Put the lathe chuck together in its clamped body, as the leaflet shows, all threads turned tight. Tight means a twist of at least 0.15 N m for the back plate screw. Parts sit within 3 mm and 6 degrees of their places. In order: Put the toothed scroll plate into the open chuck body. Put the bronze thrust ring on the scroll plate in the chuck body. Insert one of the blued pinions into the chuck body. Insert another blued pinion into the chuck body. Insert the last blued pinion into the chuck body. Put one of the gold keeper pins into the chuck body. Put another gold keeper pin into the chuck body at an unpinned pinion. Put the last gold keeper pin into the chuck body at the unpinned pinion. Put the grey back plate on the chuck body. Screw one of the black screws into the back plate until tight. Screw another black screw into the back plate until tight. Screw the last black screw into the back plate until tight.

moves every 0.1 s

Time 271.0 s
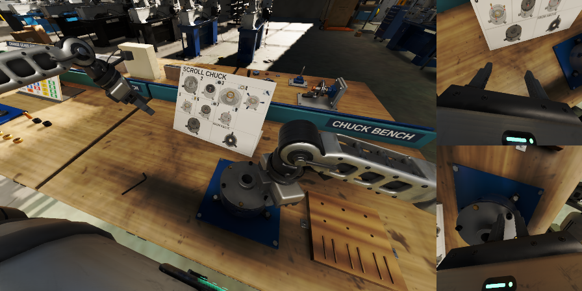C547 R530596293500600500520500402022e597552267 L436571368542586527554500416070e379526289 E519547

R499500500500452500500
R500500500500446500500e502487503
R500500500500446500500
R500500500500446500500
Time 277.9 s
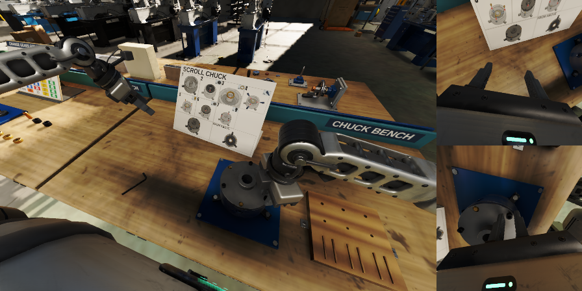C547 R530596293500600500508500400021e597551267 L436571368542586527554500416070e379526289 E519547

R500501499500481500500
R500500500500459500500
R500500500500448500500
R500500500500446500500
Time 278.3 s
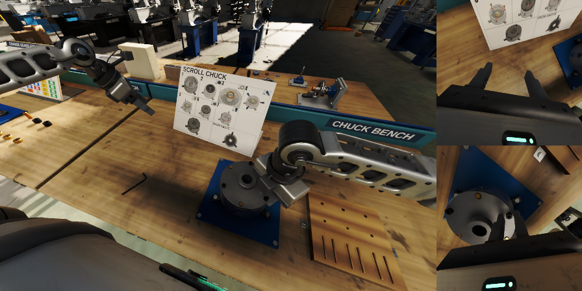C547 R530596293500600500556500417021e597549267 L436571368542586527554500416070e379526289 E519547

R500500500500445500500
R500500500500445500500
R500500500500445500500
R500500500500445500500
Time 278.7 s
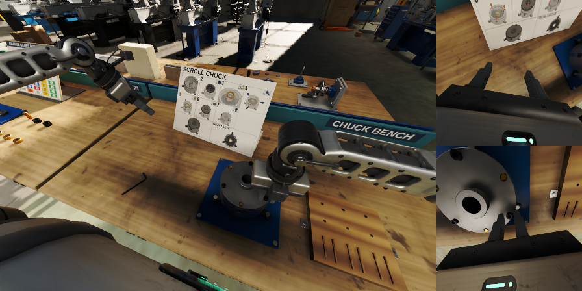C547 R530596293500600500599500486021e598545268 L436571368542586527554500416070e379526289 E519547

R500500500500445500500
R500500500500445500500e502489502
R500500500500445500500
R500500500500446500500
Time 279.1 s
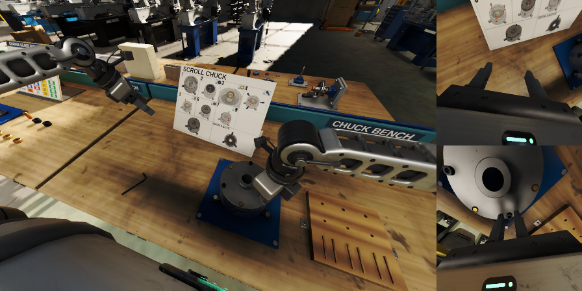C547 R530596293501600500577499564021e598541269 L436571368542586527554500416070e379526289 E519547

R500500500500446500500
R500500500499445501500
R500500500499445501500
R500500500500445500500
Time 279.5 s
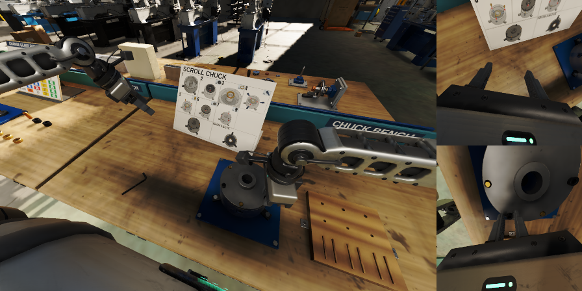C547 R530596293500600499505501600021e599539269 L436571368542586527554500416070e379526289 E519547

R500500500501445500500
R500500500500445500500
R500499500500445500500
R500499500500445500500
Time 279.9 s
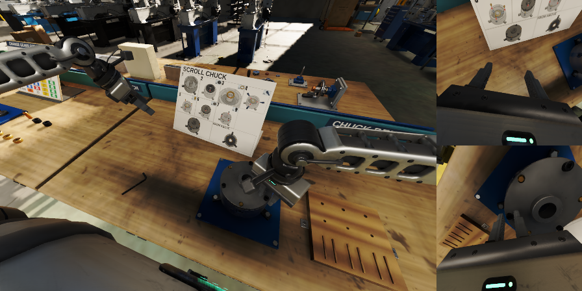C547 R530596293500600500429500571021e598536270 L436571368542586527554500416070e379526289 E519547

R500500500500445500500
R500500500500446500500
R500500500500446500500
R500500500500445500500e500492501
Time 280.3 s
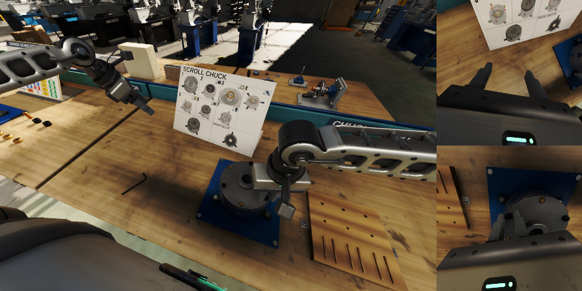C547 R530596293500600500400500496021e599534270 L436571368542586527554500416070e379526289 E519547

R500500500500445500500
R500500500500446500500
R500500500500458500500
R500500500500474500500
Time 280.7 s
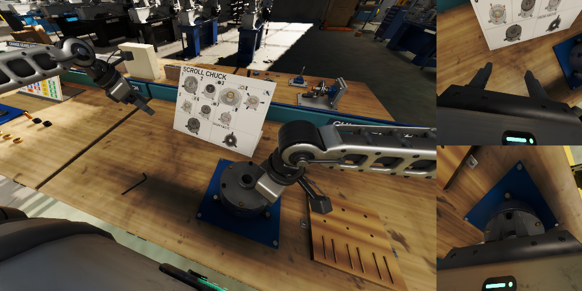C547 R530596293500600500430500428021e599532270 L436571368542586527554500416070e379526289 E519547

R500500500500487500500
hold
hold
R500500500500500500479
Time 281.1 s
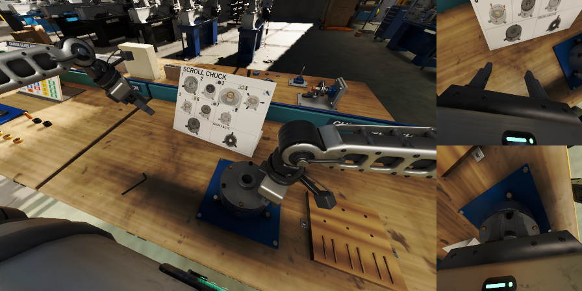C547 R530596293500600500439500420021e598531270 L436571368542586527554500416070e379526289 E519547

hold
hold
hold
R500500500499501500500
R500500500500512500500
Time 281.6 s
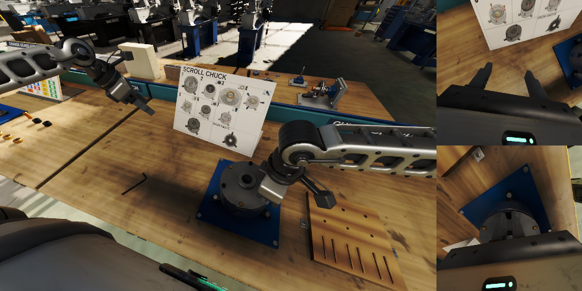C547 R530596293500600500439500421012e598531270 L436571368542586527554500416070e379526289 E519547

R500500500500527500500
R500500500500540500500
R500500500500549500500
R500500500500554500500
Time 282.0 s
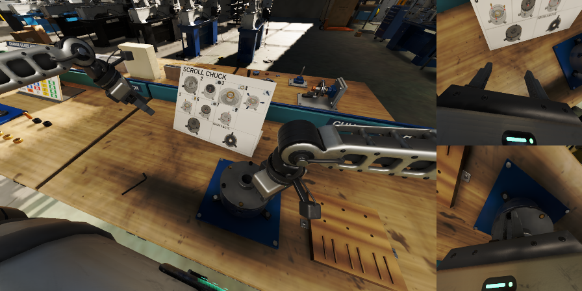C547 R530596293500600500406500465011e598533270 L436571368542586527554500416070e379526289 E519547

R500500500500555500500e499503500
R500500500500555500500
R500500500500555500500
R500500500500555500500
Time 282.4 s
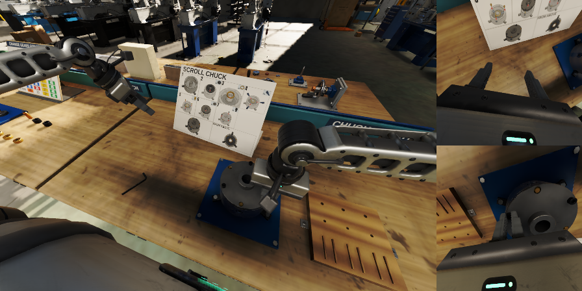C547 R530596293500600500411500546011e599535270 L436571368542586527554500416070e379526289 E519547

R500500500500555500500
R500500500500555500500
R500500500500555500500
R500500500500555500500e501503499
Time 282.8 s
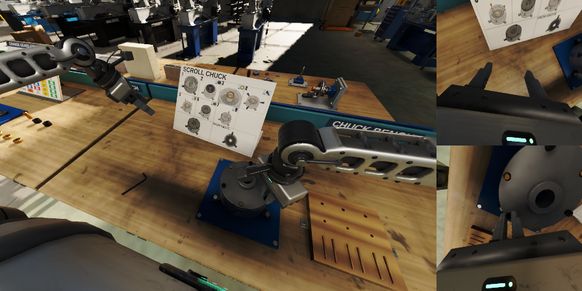C547 R530596293500600500475500597011e599538269 L436571368542586527554500416070e379526289 E519547

R500500500500555500500
R500500500500555500500
R500500500500555500500
R500500500500555500500
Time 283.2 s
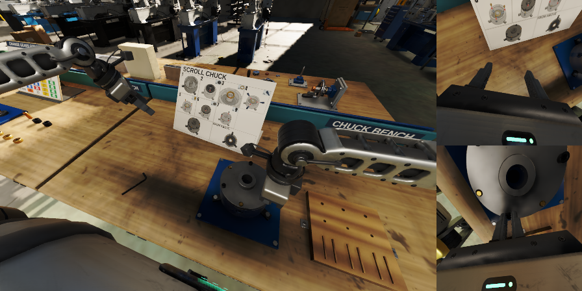C547 R530596293500600500555500583011e598540269 L436571368542586527554500416070e379526289 E519547

R500500500500555500500
R500500500500555500500
R500500500500555500500
R500499500500555500500
